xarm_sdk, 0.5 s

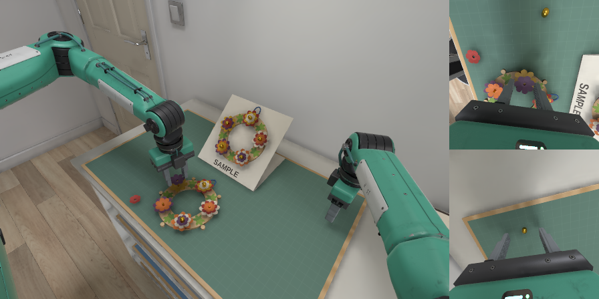R 744 -263 49, 0 0 -100, -100 -4 0, 64. L 494 118 61, 0 0 -100, 99 -13 0, 43. Base. Camera 266 -315 574, 53 54 -65, 72 -70 1
right.set_servo_cartesian([743.5, -263.0, 49.3, -179.9, 0.0, -87.9])
right.set_gripper_position(495)
left.set_servo_cartesian([494.4, 117.9, 61.1, 179.9, -0.1, 82.7])
left.set_gripper_position(330)
base.move(0.0, 0.0, 0.0)

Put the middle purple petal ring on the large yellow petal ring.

right.set_servo_cartesian([743.6, -262.9, 49.3, -179.9, 0.0, -87.9])
left.set_servo_cartesian([494.1, 118.6, 42.2, 180.3, 0.0, 82.7])
left.set_gripper_position(326)
